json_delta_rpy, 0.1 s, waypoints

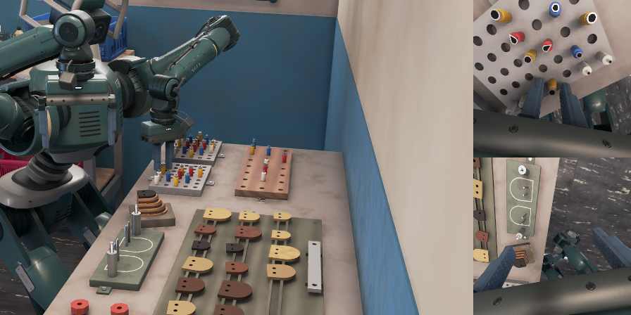R 397 -398 247, 0 0 -100, -71 -71 0, 110. L 293 30 43, -1 0 -100, -38 -92 0, 24. Base. Camera 1211 -1290 640, -44 83 -33, 88 48 4

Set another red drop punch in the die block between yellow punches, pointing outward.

{"right": {"position": {"x": 0.8, "y": 0.5, "z": 0.0}}, "left": {"position": {"x": 2.3, "y": 1.7, "z": 25.6}, "rotation": {"roll": 0.0, "pitch": -0.3, "yaw": -0.2}}, "base": {"forward": 0.4, "left": -0.4, "turn_left": 0.0}}
